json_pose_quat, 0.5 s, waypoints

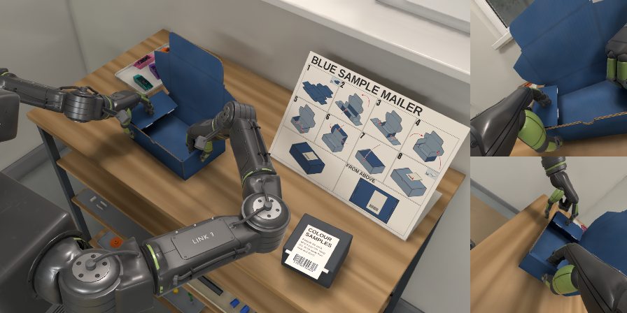R 534 -62 48, -5 3 -100, 18 98 2, 3, tips 16 43 123, 22 61 123, 7 60 121, -10 43 56, -22 41 51. L 530 133 77, 26 -9 -96, -96 -9 -25, 68, tips 15 -6 124, 24 -88 126, 6 -89 125, -10 -40 66, -21 -39 60. Base. Camera -162 -612 999, 57 37 -73, 54 -84 0
{"right": {"position": [0.534, -0.062, 0.048], "rotation": [0.025, -0.090, -0.996, -0.014], "gripper": 0.003, "thumb": [0.016, 0.043, 0.123], "index": [0.022, 0.061, 0.123], "middle": [0.007, 0.060, 0.121], "ring": [-0.010, 0.043, 0.056], "little": [-0.022, 0.041, 0.051]}, "left": {"position": [0.530, 0.133, 0.077], "rotation": [0.054, -0.728, 0.672, -0.127], "gripper": 0.068, "thumb": [0.015, -0.006, 0.124], "index": [0.024, -0.088, 0.126], "middle": [0.006, -0.089, 0.125], "ring": [-0.010, -0.040, 0.066], "little": [-0.021, -0.039, 0.060]}, "base": [0.000, 0.000, 0.000]}

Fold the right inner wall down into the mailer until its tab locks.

{"right": {"position": [0.532, -0.059, 0.036], "rotation": [0.153, -0.088, -0.984, -0.012], "gripper": 0.000, "thumb": [0.021, 0.080, 0.099], "index": [0.021, 0.045, 0.117], "middle": [0.005, 0.049, 0.116], "ring": [-0.010, 0.043, 0.057], "little": [-0.021, 0.041, 0.051]}, "left": {"position": [0.529, 0.134, 0.070], "rotation": [0.044, -0.729, 0.673, -0.120], "thumb": [0.015, -0.005, 0.124], "middle": [0.006, -0.089, 0.126], "ring": [-0.010, -0.040, 0.065]}}
